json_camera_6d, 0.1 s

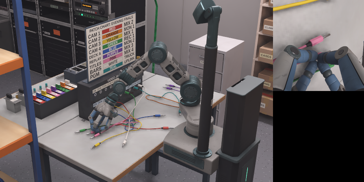R -227 205 2228, -51 86 7, -85 -51 10, 4, tips 0 -15 155, 9 0 153, 0 8 153, -15 0 155. Base. Camera 2016, 0 -90 -43
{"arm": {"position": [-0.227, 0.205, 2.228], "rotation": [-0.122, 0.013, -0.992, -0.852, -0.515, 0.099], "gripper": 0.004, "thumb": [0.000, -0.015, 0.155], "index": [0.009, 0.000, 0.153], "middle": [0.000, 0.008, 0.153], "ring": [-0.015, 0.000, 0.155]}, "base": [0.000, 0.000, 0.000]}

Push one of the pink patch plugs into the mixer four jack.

{"arm": {"position": [-0.226, 0.203, 2.227], "rotation": [-0.123, 0.012, -0.992, -0.852, -0.514, 0.099], "gripper": 0.000, "thumb": [0.000, 0.004, 0.143], "index": [-0.013, 0.000, 0.136], "middle": [0.000, -0.014, 0.137], "ring": [0.015, 0.000, 0.135]}, "base": [0.000, 0.000, 0.000]}
